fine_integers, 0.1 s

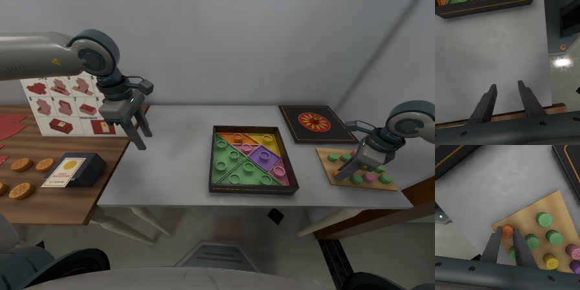R 436 -431 813, 0 0 -100, 77 -64 0, 27. L 450 275 931, 0 0 -100, -100 -3 0, 49. Base. Camera 132 5 1289, 66 5 -75, 7 -100 0
43561,-43084,81342,-28412,-13395,-71,2671,45048,27453,93107,22573,-21837,-34,4907,0,0,0

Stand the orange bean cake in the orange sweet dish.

43636,-42978,81935,-28414,-13397,-72,2625,45031,27455,93118,22566,-21831,-15,4907,3,9,4
